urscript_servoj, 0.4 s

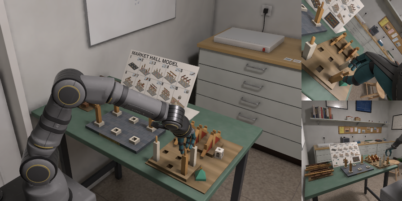R joints 40 19 -2 100 41 39 -70, 466 -260 136, 0 0 -100, 100 0 0, 28, tips 12 19 105, 18 59 105, 4 59 106. Torso joints 507. Base. Camera -295 -701 803, 69 54 -48, 62 -79 0
servoj([0.7033, 0.3334, -0.0394, 1.7442, 0.7203, 0.6870, -1.2221])
rq_move(168)
set_thumb([0.012, 0.019, 0.105])
set_index([0.018, 0.059, 0.105])
set_middle([0.004, 0.059, 0.106])
set_torso([0.507])
set_base([0.000, 0.000, 0.0000])

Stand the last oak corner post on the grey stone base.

servoj([0.7260, 0.4000, -0.0086, 1.7860, 0.7840, 0.6014, -1.3171])
set_index([0.018, 0.060, 0.105])
set_base([0.000, 0.000, 0.0006])
